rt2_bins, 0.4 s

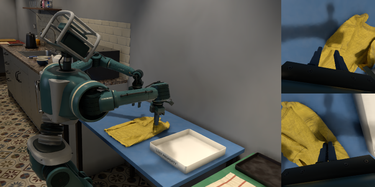R 533 -108 873, 0 2 -100, -27 -96 -1, 4. L 535 104 921, 0 1 -100, 33 -94 -1, 37. Base. Camera -407 -1133 1507, 59 75 -31, 79 -60 5

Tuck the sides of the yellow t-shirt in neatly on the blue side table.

0 137 117 141 145 132 96 252 130 119 124 128 128 128 169 128 128 128
